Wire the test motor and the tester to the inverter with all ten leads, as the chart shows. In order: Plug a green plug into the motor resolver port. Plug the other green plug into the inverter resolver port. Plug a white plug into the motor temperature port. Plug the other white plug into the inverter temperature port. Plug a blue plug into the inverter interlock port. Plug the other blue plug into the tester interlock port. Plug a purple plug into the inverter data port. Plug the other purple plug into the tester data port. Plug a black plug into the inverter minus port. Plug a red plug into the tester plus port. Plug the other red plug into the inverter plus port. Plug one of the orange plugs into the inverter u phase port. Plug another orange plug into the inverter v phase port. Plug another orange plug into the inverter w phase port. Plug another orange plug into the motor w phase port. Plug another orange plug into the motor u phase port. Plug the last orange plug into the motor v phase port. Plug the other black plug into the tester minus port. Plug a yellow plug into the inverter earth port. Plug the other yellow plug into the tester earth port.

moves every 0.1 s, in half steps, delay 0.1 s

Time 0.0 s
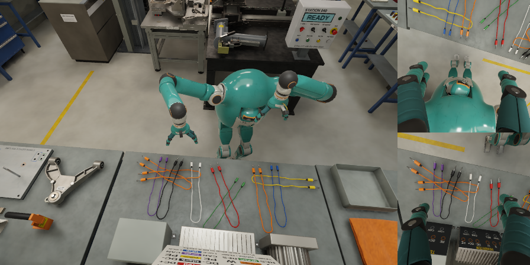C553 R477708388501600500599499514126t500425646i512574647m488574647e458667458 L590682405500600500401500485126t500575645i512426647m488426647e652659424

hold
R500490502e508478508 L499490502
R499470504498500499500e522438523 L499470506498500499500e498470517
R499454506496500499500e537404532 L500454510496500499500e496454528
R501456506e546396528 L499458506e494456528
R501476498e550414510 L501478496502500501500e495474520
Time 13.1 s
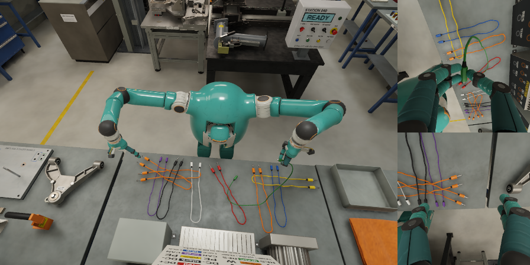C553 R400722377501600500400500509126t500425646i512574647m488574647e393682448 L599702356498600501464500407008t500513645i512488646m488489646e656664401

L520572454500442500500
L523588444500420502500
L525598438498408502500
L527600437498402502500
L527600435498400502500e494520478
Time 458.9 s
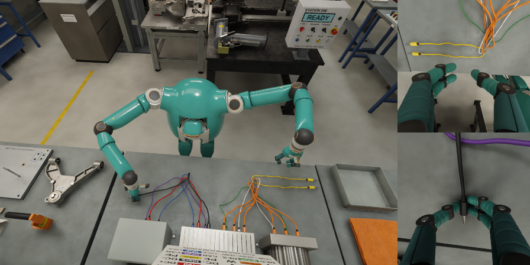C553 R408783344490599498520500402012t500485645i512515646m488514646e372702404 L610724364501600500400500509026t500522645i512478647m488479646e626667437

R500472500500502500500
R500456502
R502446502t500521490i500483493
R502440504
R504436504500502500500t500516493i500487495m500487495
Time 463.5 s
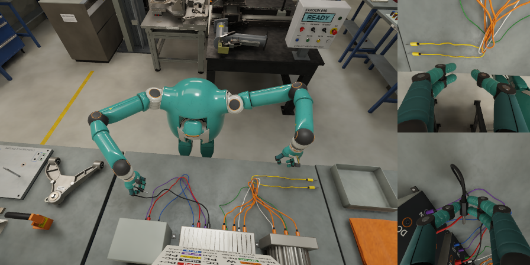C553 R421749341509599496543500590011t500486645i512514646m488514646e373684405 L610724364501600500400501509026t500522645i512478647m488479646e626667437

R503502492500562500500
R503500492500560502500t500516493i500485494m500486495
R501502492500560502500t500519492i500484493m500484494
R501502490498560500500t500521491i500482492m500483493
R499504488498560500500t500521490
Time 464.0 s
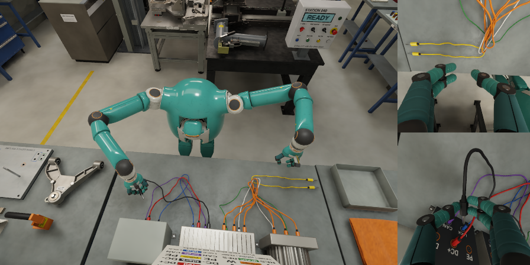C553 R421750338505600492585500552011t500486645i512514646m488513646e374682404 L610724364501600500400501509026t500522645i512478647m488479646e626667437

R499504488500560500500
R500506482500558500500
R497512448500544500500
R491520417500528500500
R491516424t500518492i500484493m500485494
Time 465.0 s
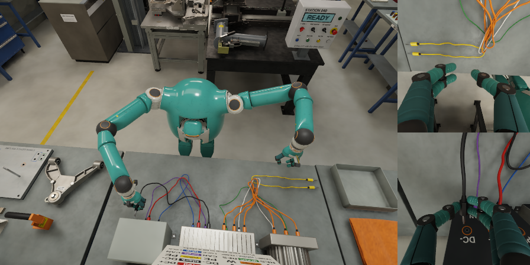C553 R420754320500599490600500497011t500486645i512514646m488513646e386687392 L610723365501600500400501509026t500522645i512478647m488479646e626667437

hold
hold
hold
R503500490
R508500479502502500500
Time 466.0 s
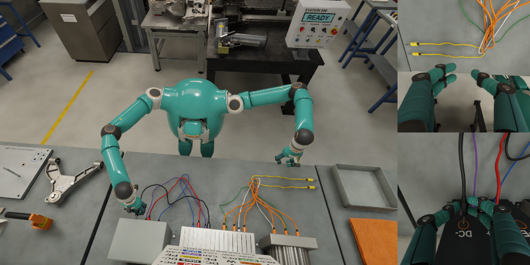C553 R422754314500600491600500496011t500486645i512514646m488513646e392688388 L610724364501600500400501509026t500522645i512478647m488479646e626667437

R499500492
R499500488
R499500484
R499500488
hold
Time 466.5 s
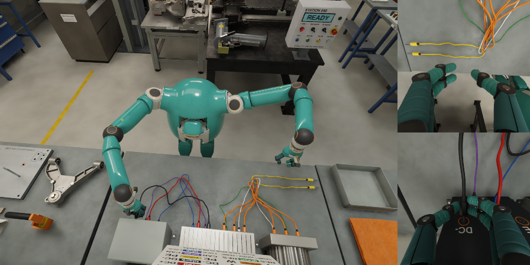C553 R421754311500600491600500496011t500486645i512514646m488513646e394689386 L610724364501600500400501509026t500522645i512478647m488479646e626667437

hold
hold
R499500494t500519491i500484493m500484493
R499498486t500520490i500483492m500483493
R498498478t500522489i500481492m500482492
R498498472500500500500t500525487i500479490m500480490
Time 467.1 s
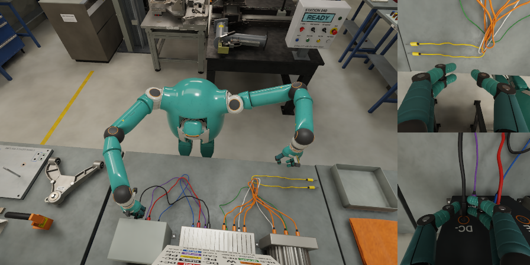C553 R421754310500600492600500496011t500486645i512514646m488513646e396690385 L610723365501600500400501509026t500522645i512478647m488479646e626667437

R497500468t500527485i500477489m500477489
R497498464t500529484i500476488
R497498472
Rt500529482i500477489m500476488
hold
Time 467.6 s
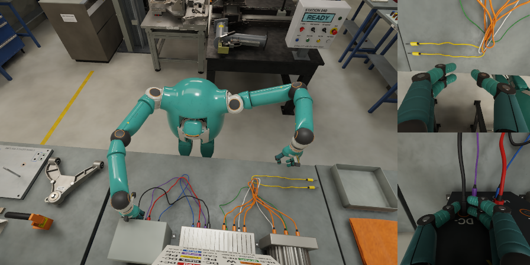C553 R421754305500600493600500496010t500486645i512514646m488513646e404692382 L610723365501600500400501509026t500522645i512478647m488479646e626667437

hold
R499498492498500500500t500523488i500482493m500482492 L516510497500492500500t500499500
R500498500500500500500t500508497i500494498m500493498 L534520499502478500500i500501500m500501500
R500500500t500499500i500501500m500501500 L544526502502450500500
R502498502t500498500i500502500m500502500 L549528506502424500500
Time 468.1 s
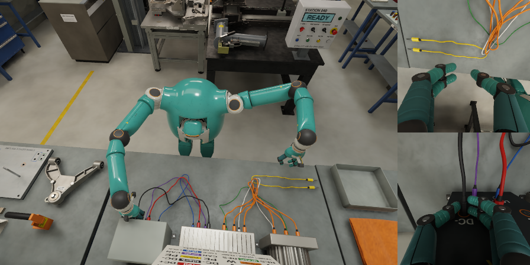C553 R421754306500600494600500496012t500486645i512515646m488514646e403691382 L615726365500600501400501497025t500521645i512479647m488479646e626666438

R501488510t500497500i500503500m500503500 L551528508502406502500
R500476522t500497500i500504500m500504500 L549528506502398502500
R494460543t500495500m500505500e451462531 L551528506504394502500
R484450564500498500500t500495500i500503500m500504500 L551528508504392502500
R463448584502482500500m500503500 L549528508502392500500
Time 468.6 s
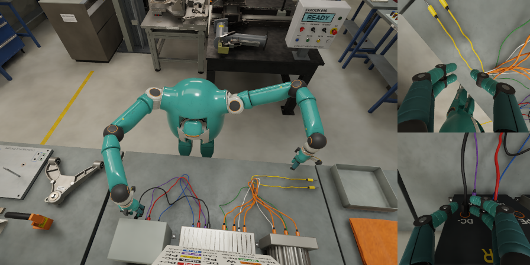C553 R420747312500600493600500496022t500480645i512520646m488519646e396687386 L629734367497600502442500419025t500521645i512479647m488480646e625665439

R444458595504462500500 L549528508502392500500
R440466588504434500500 L549526508500392502500
R442476575504410500500i500501500 L549526506500392502500
R444482569504400500500 L551528506500392502500
R446482565504400500500 L551528506500392502500
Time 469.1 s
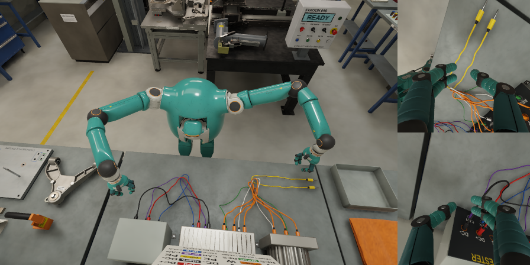C553 R406738334503600495587501550027t500478645i512521646m488521647e374679405 L642741369495600499539501408024t500521645i512479647m488480646e625664439

R446482565502400502500 L551526507500392500500
R444482567502400502500 L549526508498394500500
R444482567502398502500 L547528508498394500500
R446482565502398502500e472488565 L547528508500392500500
R446482565500400502500e476484566 L547530508500392500500
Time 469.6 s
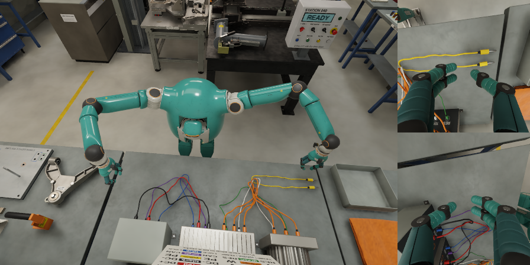C553 R390733353504600499510501599027t500478645i512522646m488521647e363678422 L655748371499600493599500484024t500521645i512479647m488480646e625665438

R446482567500400502500e480486568 L547532508498392500500
R446482567500398502500 L547532510498392498500
R446482565500398502500 L545532510500392498500
R446484567500400502500 L543536510500392498500
R446482565498402500500 L543538510500396496500
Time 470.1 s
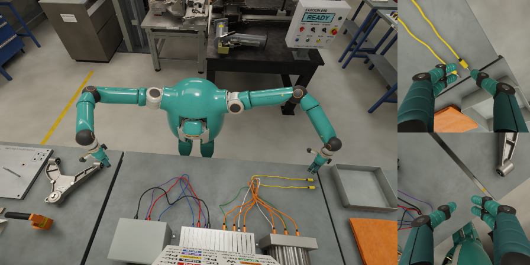C553 R375728371501600501426500567027t500478645i512522646m488521647e357674441 L668757373506600494566500575024t500521645i512479647m488480646e627671435

R448482565498412500500 L548546516500410498500
R453482560500428500500 L550554522500430498500
R462486546500456500500 L542548518500460498500
R473492531500480500500 L527536514
R485498515 L513518507
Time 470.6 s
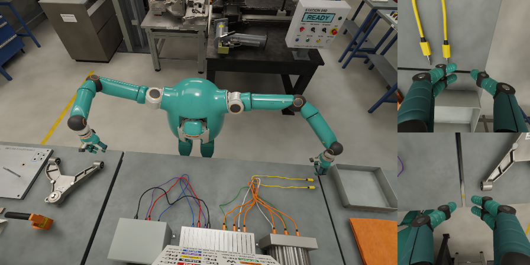C553 R363724386500600499401500510027t500478645i512522646m488521647e357671460 L680769377510599499509500600024t500521645i512479647m488480646e630684433

R496500504 L504506502
hold
hold
hold
hold
B504498500
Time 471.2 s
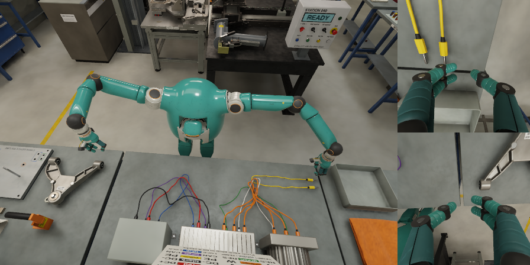C553 R362723387500600500400500509027t500478645i512522646m488521647e357670462 L681771378511599499509500600024t500521645i512479647m488480646e631686432

B514491500
B525484500
B530480500
B527481500
B516489500
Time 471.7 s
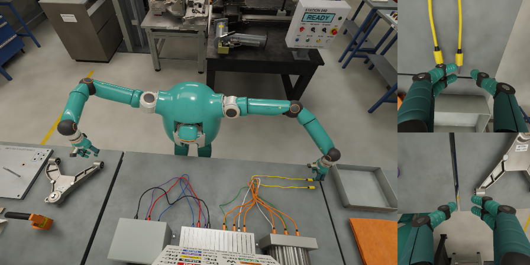C553 R354724376500600500400500509027t500478645i512522646m488521647e351670454 L673771368511599499509500600024t500521645i512479647m488480646e624686424

hold
hold
hold
hold
hold
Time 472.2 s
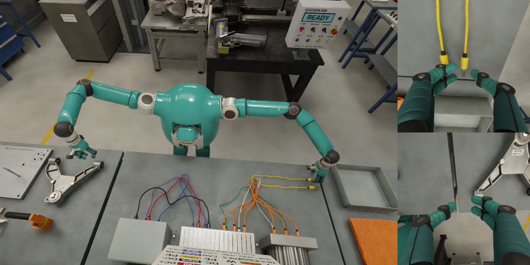C553 R353723375500600500400500509027t500478645i512522646m488521647e348670450 L672771366511599499509500600024t500521645i512479647m488480646e621686420

hold
hold
hold
hold
L498502500
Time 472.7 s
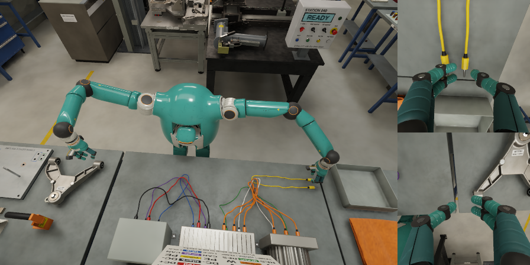C553 R352723375500600500400500509027t500478645i512522646m488521647e347670450 L672771366511599499509500600024t500521645i512479647m488480646e621686420

L498516502
L499530506
L499542506
L498544504
L498538502
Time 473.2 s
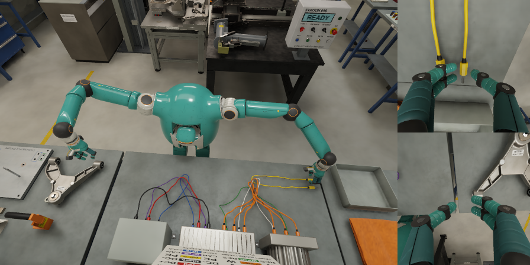C553 R352723375500600500400500509027t500478645i512522646m488521647e347670450 L671778367511599499509500600024t500521645i512479647m488480646e622689420

L500526500500502500500
hold
L500502500500500500500
L500502500
hold
Lt500496500i500504500m500503500
L500504500t500495500m500504500
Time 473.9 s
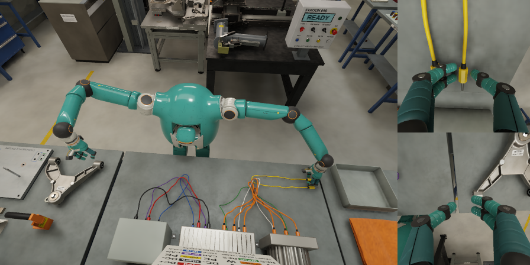C553 R352724375500600500400500509027t500478645i512522646m488521647e347670450 L671782367510599499510500600024t500521645i512480646m488480646e622693420

L500506500t500495500i500504500m500504500
Lt500495500i500504500m500504500
L500506502t500495500m500504500
Lt500499500i500504500m500499500
Lt500496498i500502499m500502499
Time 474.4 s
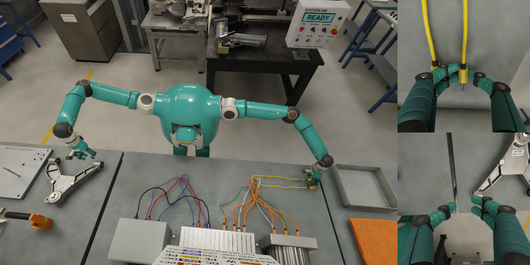C553 R352724375500600500400500509027t500478645i512522646m488521647e347670450 L671782367511599499510500600014t500515646i512483646m488484647e622693419

L500504502t500488494i500508497m500510496
L500500502t500480490i500514494m500517493
L500496502t500478489i500517494m500518493
L500490500
L500476498
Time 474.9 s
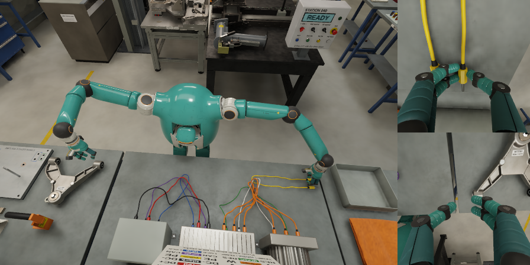C553 R352723375500600500400500509027t500478645i512522646m488521647e347670450 L671782367510599499510500599010t500513644i512485646m488485646e622692420

L500462498t500482491i500515494m500515494
L500448498t500486494i500511496m500512496
L498440498
L496434496
L494428497500502500500
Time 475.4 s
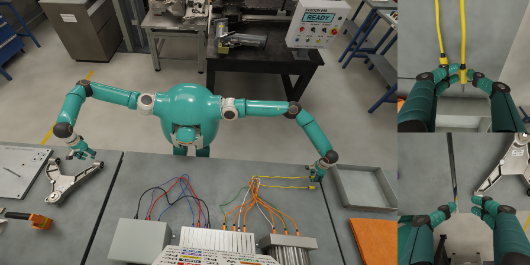C553 R352723375500600500400500509027t500478645i512522646m488521647e347670450 L671769367511599499510500600011t500513645i512485646m488485646e621685421

L490414497500516500500
L486402495500534502500
L482396496500548502500
L480394496500556500500
L478394496500558500500
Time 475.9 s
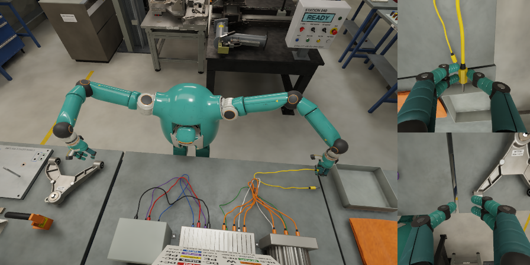C553 R352723375500600500400500509027t500478645i512522646m488521647e347670450 L667744365510599496537500593011t500513645i512485646m488485646e617669424

L475394494500558500500t500485493i500512495m500513495
L475400494500556502500t500483492i500514494m500515494
L477408494500552502500t500486494i500512495m500512495
L484430495500534500500
L490454497500516500500
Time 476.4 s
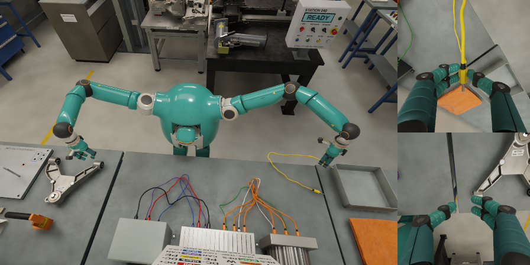C553 R352723375500600500400500509027t500478645i512522646m488521647e347670450 L661717364507599492577500563011t500513645i512485646m488485646e612658427

L494480501
hold
L500500500
hold
hold
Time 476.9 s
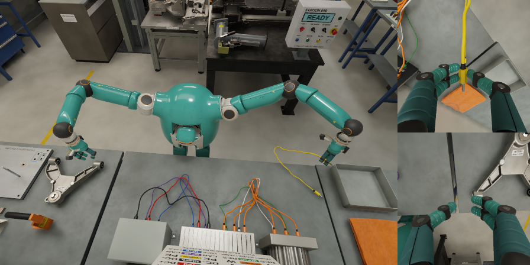C553 R352723375500600500400500509027t500478645i512522646m488521647e347670450 L659713364506599492580500560011t500513645i512485646m488485646e611656428

hold
hold
hold
hold
hold
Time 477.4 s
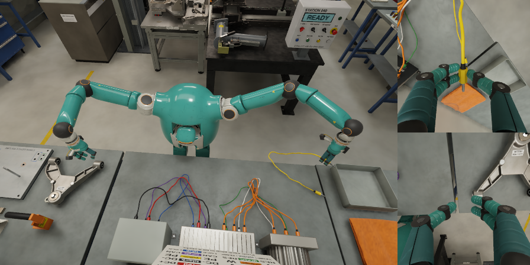C553 R352723375500600500400500509027t500478645i512522646m488521647e347670450 L659713364506599492580500560011t500513645i512485646m488486646e611656428

hold
hold
hold
hold
hold
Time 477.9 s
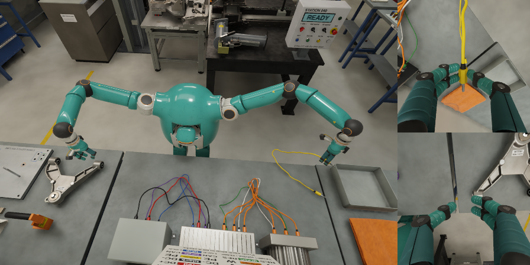C553 R352723375500600500400500509027t500478645i512522646m488521647e347670450 L659713364506599492580500560011t500513645i512485646m488485646e611656428

hold
hold
hold
Le509512507
Le515520511
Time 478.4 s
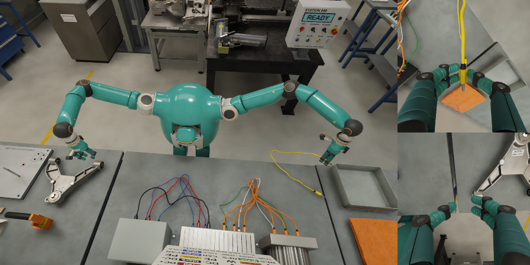C553 R352723375500600500400500509027t500478645i512522646m488521647e347670450 L660713364506599492580500560011t500513645i512485646m488485646e611656428

Le513520509
Le511518507
L500500498e510520505
L500498498e510518505
Le510518503
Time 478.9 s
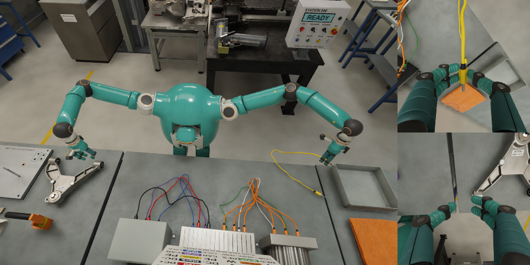C553 R352723375500600500400500509027t500478645i512522646m488521647e347670450 L660713364506599492580500561011t500513645i512485646m488485646e614661430

hold
Le506514503
L498498500
L498498498500502500500e506516501
Le508518501
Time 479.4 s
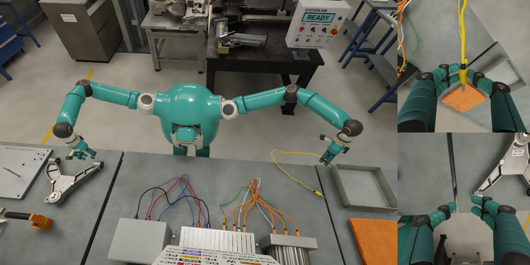C553 R352723375500600500400500509027t500478645i512522646m488521647e347670450 L660713364506599492580500561011t500513645i512485646m488485646e616665431

hold
Le504510502
L500500500
Le504512500
L500498500
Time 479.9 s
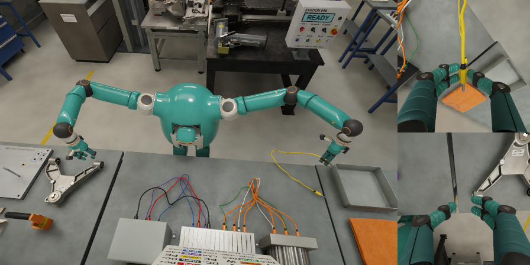C553 R352724375500600500400500509027t500478645i512522646m488521647e347671450 L660713364506599492580500560011t500513645i512485646m488486646e618668431

L498498498e504512500
L484496495e502508504
L463494489e501502508
L436488484500504500500e499498512
L407484474500508500500e499498510
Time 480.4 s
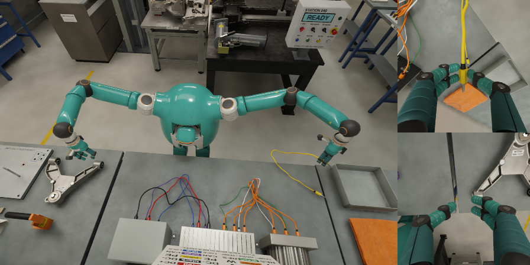C553 R352724375500600500400500509027t500478645i512522646m488521647e347670450 L654713362506599492580500560011t500513645i512485646m488486646e618670432

L387480470500512500500i500513495m500513495e500498502
L375478467500514502500
L370478463500518502500t500483492i500515493m500514494
L368480464500520502500t500481491i500516493m500516493
L368480466500520504500t500480490i500517492m500517493
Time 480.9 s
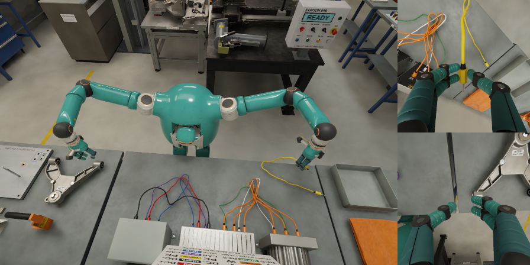C553 R352723375500600500400500509027t500478645i512522646m488521647e347670450 L622707353505599490587500549011t500513645i512485646m488486646e618670431

L368482466500520504500
L368488466500520502500t500482491i500515493m500515494
L368496466500518502500t500484493i500514495m500513495
L369504468500518504500t500486495i500512496m500511496e480496430
L369510470500520504500t500486494i500512495
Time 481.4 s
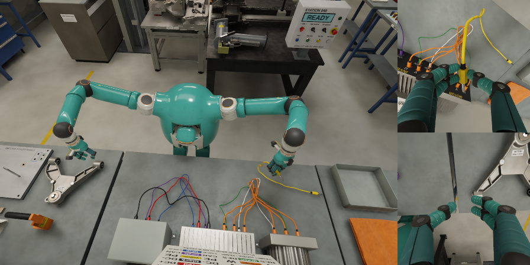C553 R352723375500600500400500509027t500478645i512522646m488521647e347670450 L586704344502599490595501532011t500513645i512485646m488486646e616670415

L369516472498520502500t500485493m500512495
L369526472500520502500t500486494m500511496
L371530471500520502500t500485493m500512495
L371532473500520502500e446502416
L371536477498518502500t500486494m500511496
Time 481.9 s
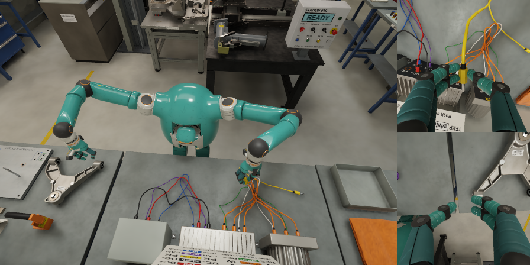C553 R352723375500600500400500509027t500478645i512522646m488521647e347670450 L550710336499599490599502514011t500513645i512485646m488486646e606670392

L372540481498518502500t500485493m500512495
L374546487500520504500
L375554493500520504500t500483492i500514494m500514495
L382562505500518502500t500481491i500516493m500516494
L387570516498518502500t500483492i500514494m500514495
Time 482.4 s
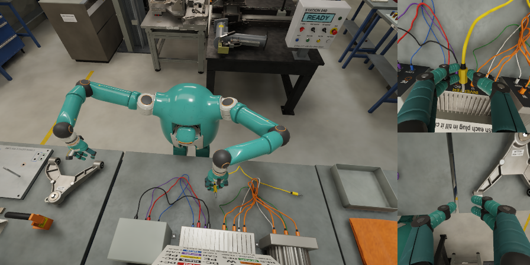C553 R352723375500600500400500509027t500478645i512522646m488521647e347670450 L515723332496599490600504496011t500513645i512485646m488486646e587673371

L395582515498518502500t500481491i500516493m500515494e428532454
L404590505500516502500t500480490i500517492m500516493e426538458
L427592468500510502500
L452592434
L474574414500502502500
